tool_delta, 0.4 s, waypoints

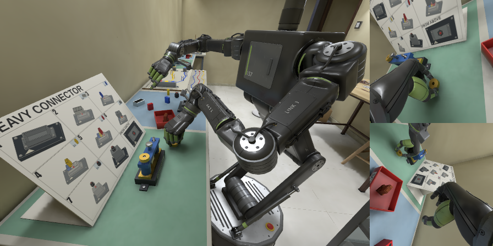R -146 252 777, -57 81 -11, -4 -17 -98, 33, tips 15 13 124, 15 80 126, 6 43 74, -10 40 66, -22 39 60. L -34 408 538, -2 100 1, 86 1 50, 12, tips 15 -27 124, 15 -64 125, 7 -43 72, -10 -40 64, -21 -39 57. Base. Camera 427, 1 51 86, 100 -2 0

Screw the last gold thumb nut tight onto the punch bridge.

R500500500500500500501t500500500i500500500m499500500l500500500 L499492457500500500488t502478493i503519493m500500495r500500495l500500497 B500500500
